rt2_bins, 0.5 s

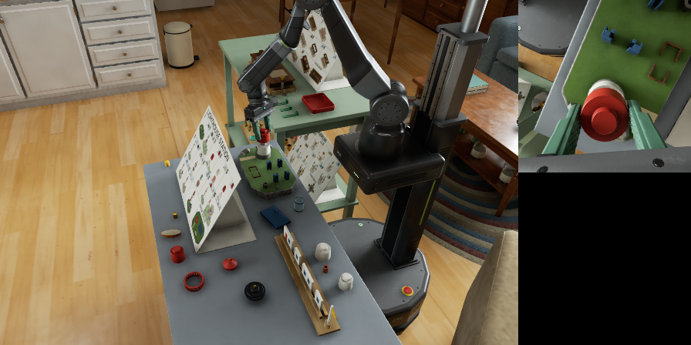R 406 -235 871, -9 17 -98, 87 49 0, 48. Base. Camera 815 984 1739, -24 -74 -63, -95 31 -1

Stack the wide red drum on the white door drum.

0 128 129 121 128 128 128 152 128 128 128
